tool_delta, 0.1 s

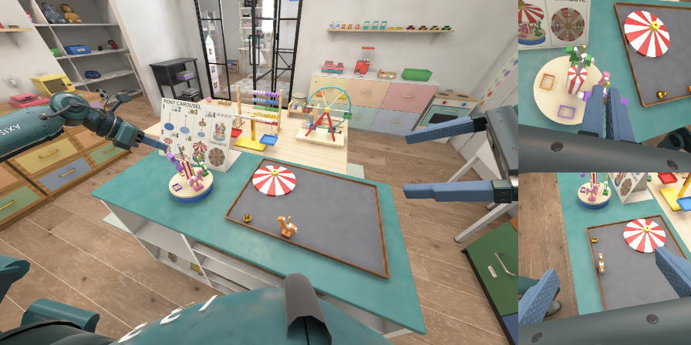R 239 160 211, -65 58 49, 46 -20 86, 110. L -311 299 472, 57 72 40, 69 -15 -71, 5. Base. Camera 559, 0 66 75, 100 0 0

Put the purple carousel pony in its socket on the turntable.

R500500500 L465463510500500500495 B500500500
